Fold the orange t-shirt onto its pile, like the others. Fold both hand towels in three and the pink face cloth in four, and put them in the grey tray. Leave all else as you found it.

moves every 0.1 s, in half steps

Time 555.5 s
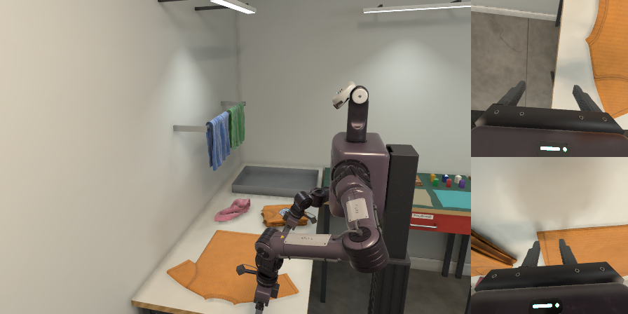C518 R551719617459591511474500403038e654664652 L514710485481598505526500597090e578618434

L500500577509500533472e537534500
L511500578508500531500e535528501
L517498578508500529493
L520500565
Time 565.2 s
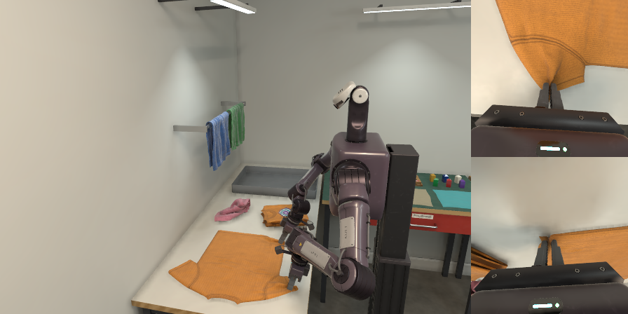C518 R547724613459590512474500403007e610648677 L546724530475597507526500597003e577651448

Re451472509
Re454472506
Re454470504
Re449466501
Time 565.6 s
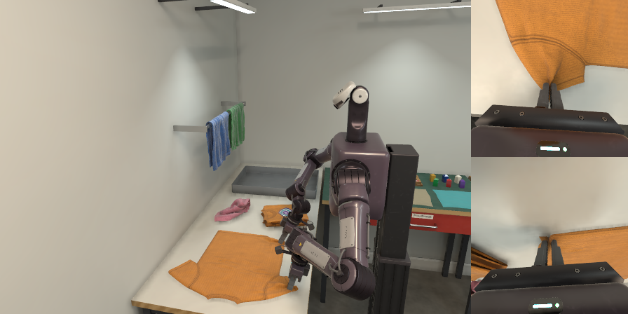C518 R547724613458590511474500403007e599641679 L546724530475597507526500597003e577651448

Re450466499
R501498498499498496500 L500492500499500498500
R502490499498498492500 L498478501499500496500
R502488499495500491495 L497472505e464522528
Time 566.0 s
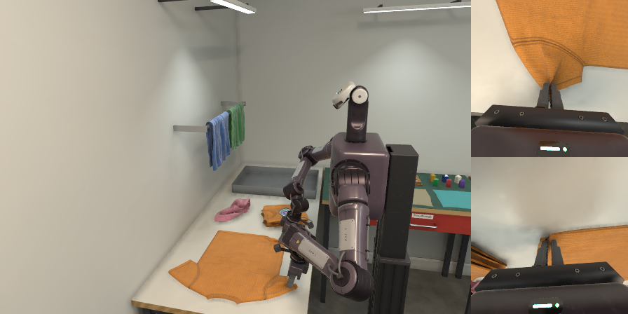C518 R547723612462592510475500403007e593637678 L546721531477597507526499597003e577655450

R500488500496500493500 L497474503e422488517
R498488501498500492500 L495478503499500498500e402460514
R498488501498500492500 L494478500499500496500e403444510
R498488501498500494500 L495478497497500497500e414446513
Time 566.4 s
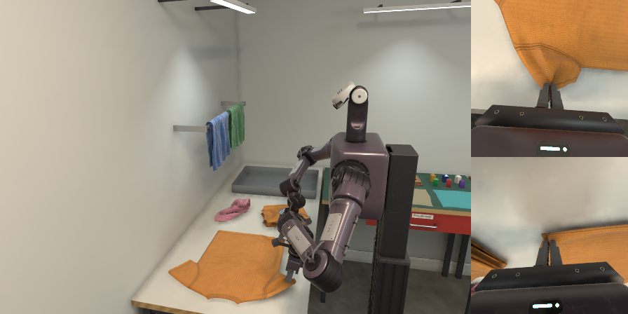C518 R546720613467594508475499403003e591637678 L544716531478597506526500597003e558648453

R498488501498500494500 L494476500499500496500e428446515
R496484501497500490500e476484496 L488470503498498494500e430440517
R495482503499500488500e474478495 L483464505e435438522
R493482504498500486500 L476462504497500495500e444440521
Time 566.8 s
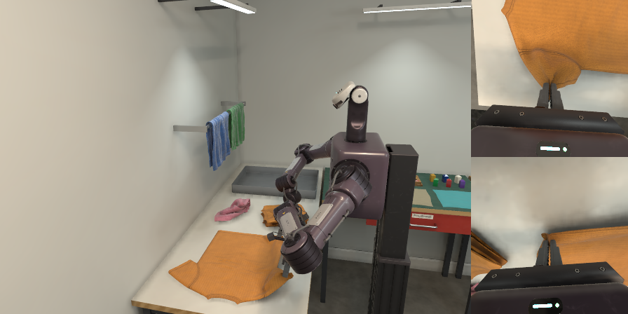C518 R545717613474596506475500403003e588634677 L541709532482598505525500597003e543635457

R488480503496500485500 L469460506498500492500e454438521
R485478504496500485500e474474497 L459456511498500494500e461442517
R483480505496500485500e467462494 L454458514498500494500e469448517
R483482505496500485500e469462494 L450464515498500492500e472452518
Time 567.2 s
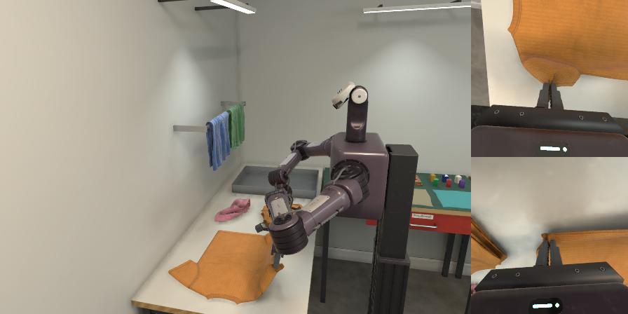C518 R541713614486599503475499403003e582628676 L531701534487599503525500597003e534622460

R481484505495500483500e471466491 L448470516498500494500e474452519
R479486508495500483500e470468489 L446476515498500494500e479454522
R479490506496500485500e472468487 L444480515498502494500e477454523
R479492506496500486500e471468485 L444484515498502494500e479456529
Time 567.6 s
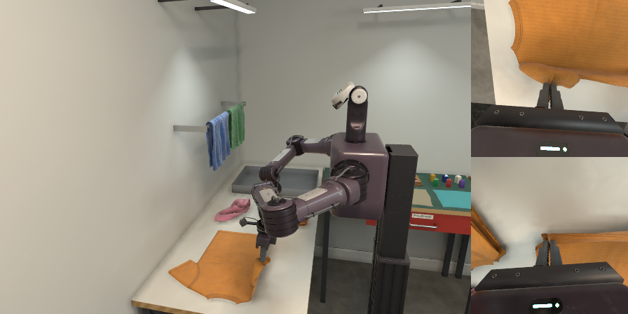C518 R536710615499600499475499403003e576621674 L519696538492600502526500597003e529612465

R477494506496500486500e470472481 L443490518498500494500e478458533
R477496506496500485500e470474479 L442496516498498494500e478466535
R477498506496500485500e468474475 L442502516498500494500e481480538
R477500506496500485500e467476471 L442506516498500494500e483498538
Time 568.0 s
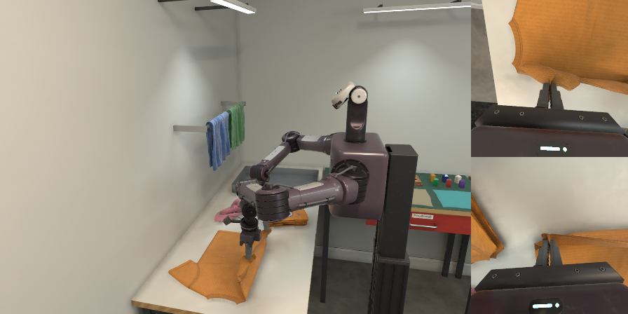C518 R530710617511599496475499403003e570614670 L505696541497600500526500597003e525604472

R479502506496500485500e467478470 L444510515498500494500e480504543
R479504506496500485500e466482466 L446514515498500494500e480492547
R479508508498500484500e465488462 L448520514499500496500e479492551
R481512507498500484500e466500459 L448526514499500496500e479504553
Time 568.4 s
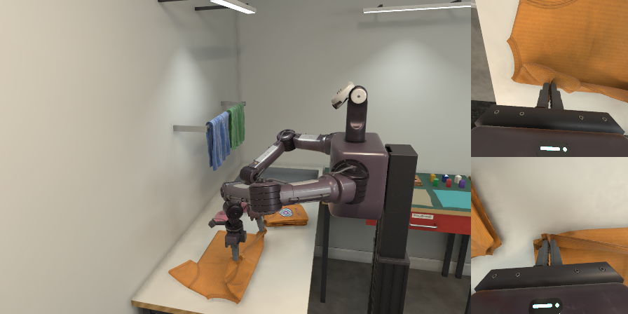C518 R525711618523597494475500403003e563610663 L493700544502600499526500597003e521603482

R483514507496500485500e466508457 L452532513498500494500
R485516504495500483500e463508448 L456536512498500494500
R486518504495500483500e464508441 L463542510498500492500
R488520503495500483500e461514434 L469548508498500492500
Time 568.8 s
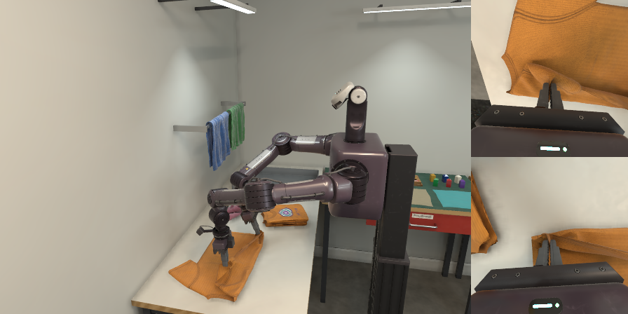C518 R521715619536593490474499403003e556611653 L483709547509600498526500597003e518607493

R493524504495500481500e465522423 L477554506498500494500
R497522503497500482500e468532420 L485552504498500494500
R498516501498498486500e478532425 L492542502498500494500
R502510499497500490500e486528442 L498528501
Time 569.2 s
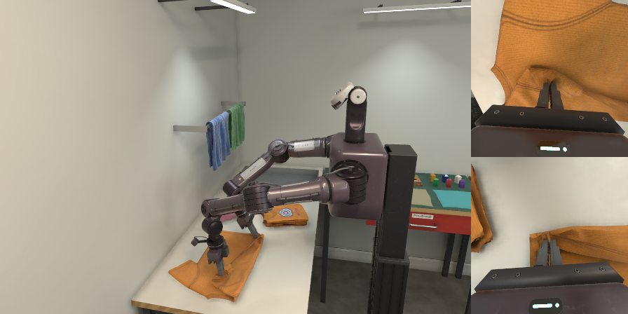C518 R519720620547587488475500403003e550617638 L479719548513599497526500597003e517615504

L502510499
hold
R508500500 L504498499498500501500
hold
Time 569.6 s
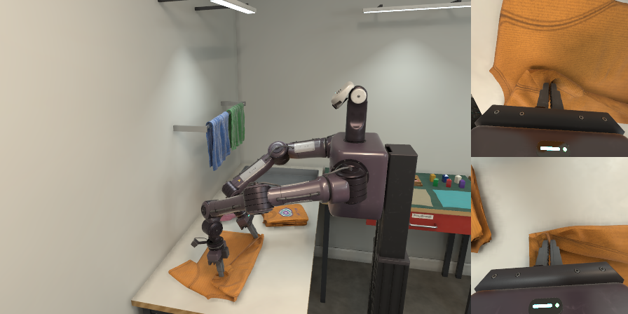C518 R519720620548587487474499403003e549618636 L479720548513599496526500597003e517615505

hold
hold
L504498499
R509498502
L504496499
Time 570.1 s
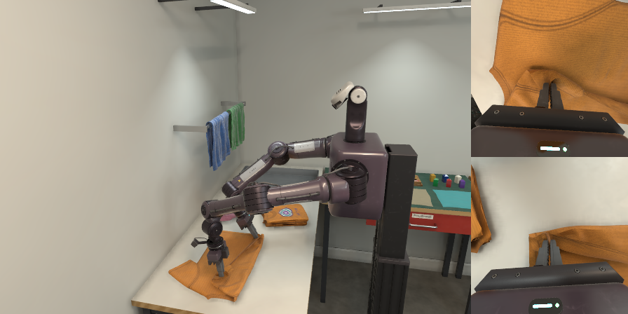C518 R519720620548586487474500403003e549618636 L479720548513599496526500597003e517615505

hold
R506498500
hold
hold
R510492499 L510488497
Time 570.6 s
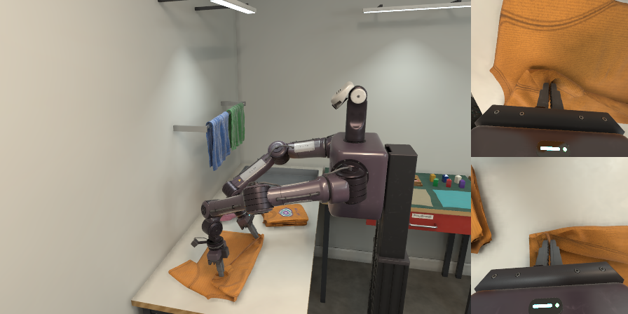C518 R520720620548587487474500403003e549618636 L479720548513599496526500597003e517615505

R516486500501500502500 L519474495
R520480497502500506500 L529460492
R524478496502498506500 L537452490
R526478495502498506500 L542452489
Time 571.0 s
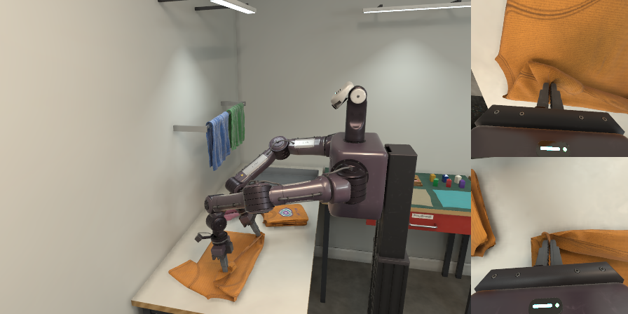C518 R523717619546588488475500403003e552613645 L485713547513599496526500597003e517611497

R528482495502500508500 L546456488
R528486495502500508500 L548462487501498498500e506468467
R528492495502500506500 L552464486e508464469
R527496493502500506500 L556470485499500498500e509476471
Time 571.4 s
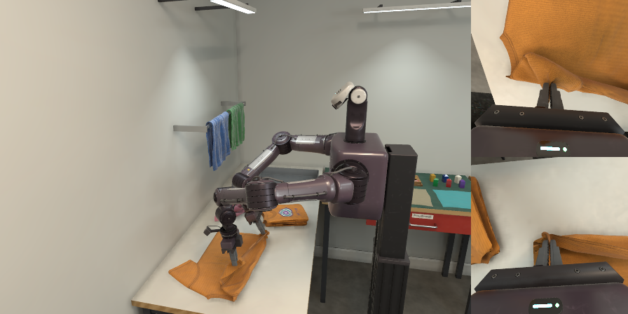C518 R528714618541590489475500403003e556610654 L493705544513599497525500597003e519604487

R527498493502500506500 L558476484
R527498493502500506500 L558478486499500496500
R529500494501500504500 L560480486e509484479
R528500495501500504500 L560480484499500498500e511474478
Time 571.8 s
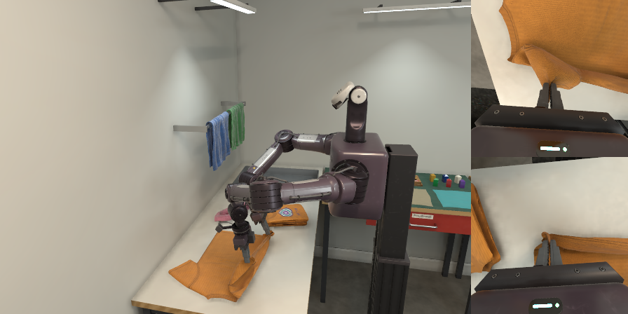C518 R534714616537592490475500403003e560610659 L508699540515599496525500597003e522601480

R526500495501500504500 L554484485499500496500e508482485
R512500497499500498500 L528496495497500490500
R496500501497500490500 L492508502496500486500
R487504506496500486500 L467522509496500486500
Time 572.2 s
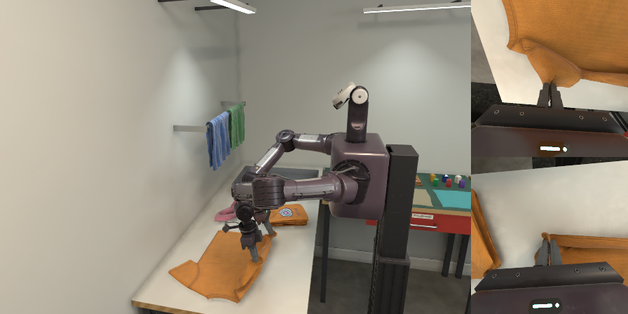C518 R537714616539592490475500403003e560610660 L513698539521598495525500597003e522599480

R483506505496500486500 L456530512497500490500
R483506505498500486500e472504450 L456532512497500490500
R485506506498500484500e469506440 L458532511497500490500
R487508506496500485500e468512436 L461536510497500490500
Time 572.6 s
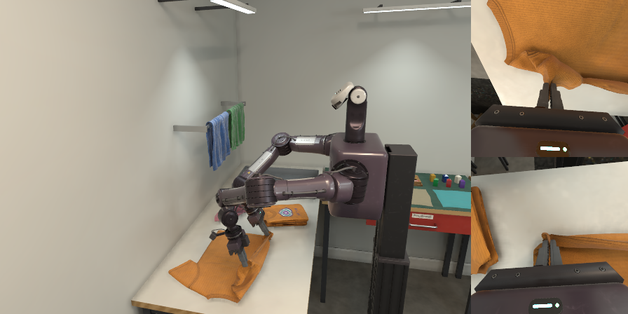C518 R532716617549586488475500403003e554612650 L503706542530595492525500597003e518603492

R491510505496500485500e469520432 L466542511497500488500
R493514504495500483500e471530417 L468546511497500488500
R491514505496500485500 L471546508497500490500
R493508504499500488500 L476536504498500492500
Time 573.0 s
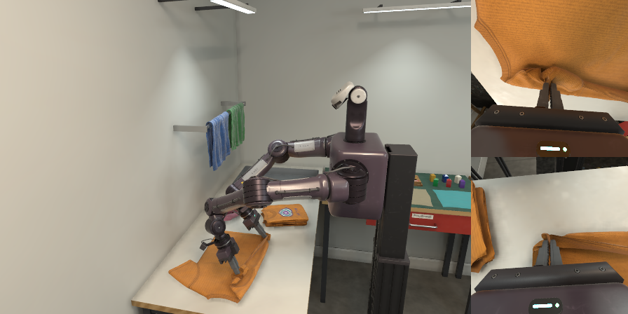C518 R529719618560579484474500403003e549617635 L495716544539592490525499597003e517612508

R496504499498500494500e493548427 L486526502497500495500
R501500496e499538457 L494512502
Re499516480
hold
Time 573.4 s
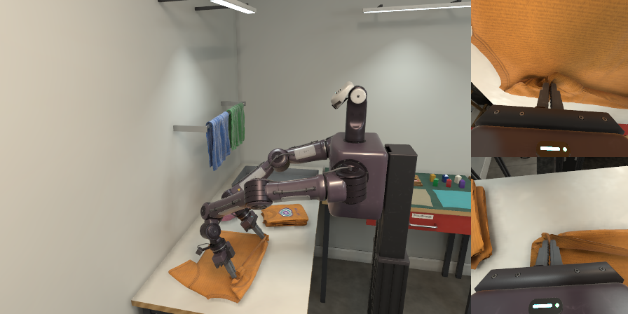C518 R527720618562577484475500403003e548623626 L492719544541590489525500597003e518616516

hold
R508498500500500500500
hold
R508498500500500500522 L506498498500500500526
hold
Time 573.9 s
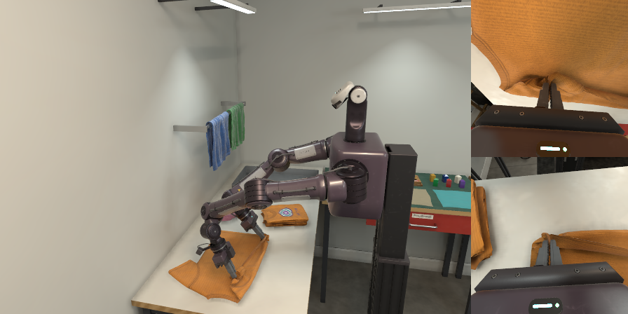C518 R528720618562577484475500403003e548623626 L493719544541590489525500597003e518616516

L504498499
hold
hold
hold
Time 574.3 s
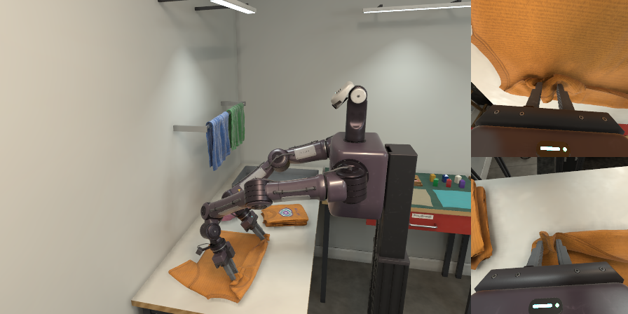C518 R528720618562577484475500403025e548623626 L492719544541591489525500597029e518616516

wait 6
L506498498
hold
hold
hold
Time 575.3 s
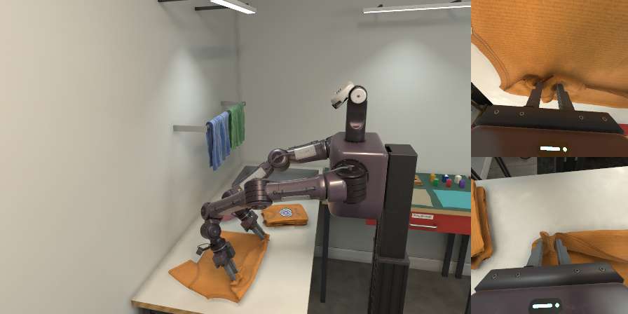C518 R528720618562577484475500403025e548623626 L493719544541591489525500597029e518616516

R507498502501500504503 L500496500501500504503
R499494504503500512507 L493494504503500510506
R482484511506500521500e510460570 L479484508504500515500
R469476517508500529508e513446573 L467476509505500519507
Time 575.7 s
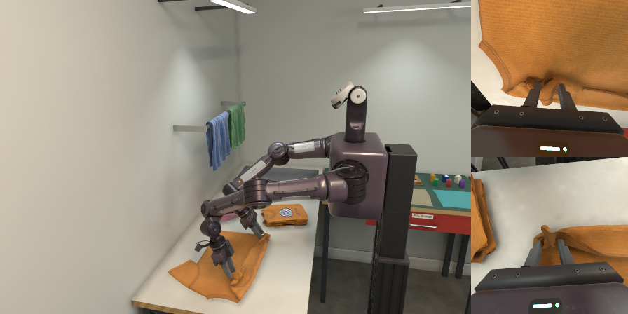C518 R524718620553584486475500403033e550619636 L489717546533594491525500597036e517614512

R471476514508500529500e519454561 L469478508506502521500
R478478510508500529500e521468556 L477480506506502523500
R478476510508500529500e526470549 L480476503506500523500
R474470511506500529504 L477470506506500523500
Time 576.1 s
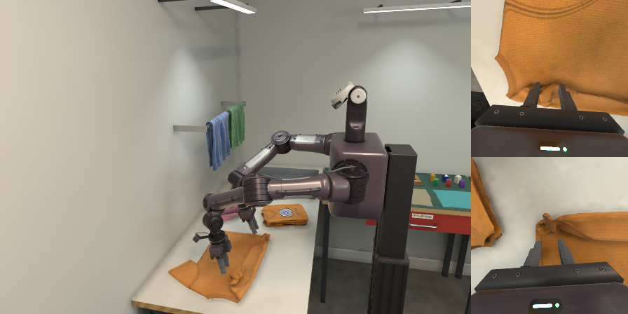C518 R518713622532594492475500403038e555609651 L483713547517599495526500597036e517608504

R473468514506500529500 L475468509506500523503
R467462515508500529500 L472464510508500523500
R463460518508500529500 L469460508506500521500
R463460516508500529500 L469460508506500521500
